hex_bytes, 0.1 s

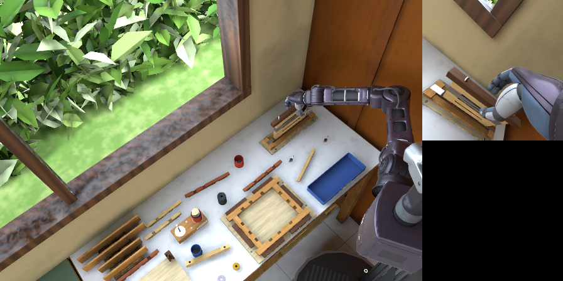R 212 1362 980, -2 100 2, -61 -3 79, 36, tips 13 15 104, 20 63 105, 5 64 105, -8 34 56, -17 33 50. Base. Camera 2397, -9 85 53, 99 10 0

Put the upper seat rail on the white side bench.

7DB8258A38018057F28F8800800800800800800800800800800800800800800800800800800
